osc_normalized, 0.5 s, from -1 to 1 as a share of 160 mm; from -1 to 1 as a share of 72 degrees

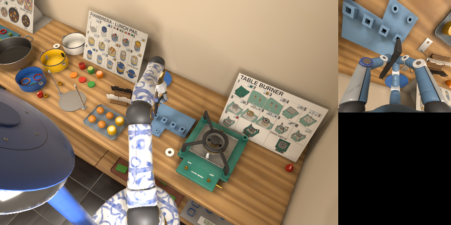R 588 303 996, 0 1 -100, -1 100 1, 6, tips 0 -16 146, 6 6 144, -5 6 145. Base. Camera -102 -197 2079, 49 31 -81, 54 -84 1

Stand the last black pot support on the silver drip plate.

[0.055, -0.409, 0.274, 0.010, 0.004, -0.461, 0.90, 0.000, 0.005, -0.007, 0.006, -0.007, 0.000, -0.007, -0.001, 0.000, 0.000, 0.000, 0.000]
